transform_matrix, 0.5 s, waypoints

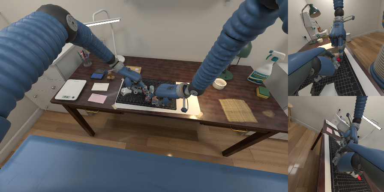R 615 -34 20, 13 5 -99, 42 90 10, 0, tips 56 124 151, 51 175 193, 9 64 103, -19 60 95. L 686 169 18, -26 -12 -96, -14 99 -9, 0, tips 56 -124 151, 50 -176 193, 9 -65 103, -18 -60 95. Camera 100 13 703, 64 9 -76, 15 -99 0
right matrix: -0.897 0.424 0.127 0.615 0.432 0.901 0.045 -0.034 -0.095 0.096 -0.991 0.020; gripper: 0.000; thumb: 0.056 0.124 0.151; index: 0.051 0.175 0.193; middle: 0.009 0.064 0.103; ring: -0.019 0.060 0.095
left matrix: -0.956 -0.136 -0.262 0.686 -0.107 0.987 -0.124 0.169 0.275 -0.090 -0.957 0.018; gripper: 0.000; thumb: 0.056 -0.124 0.151; index: 0.050 -0.176 0.193; middle: 0.009 -0.065 0.103; ring: -0.018 -0.060 0.095

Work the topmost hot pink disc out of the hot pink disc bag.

right matrix: -0.895 0.428 0.127 0.625 0.436 0.899 0.042 -0.035 -0.096 0.093 -0.991 0.023; thumb: 0.055 0.124 0.151; index: 0.049 0.176 0.193
left matrix: -0.956 -0.132 -0.262 0.685 -0.104 0.987 -0.120 0.169 0.275 -0.087 -0.958 0.018
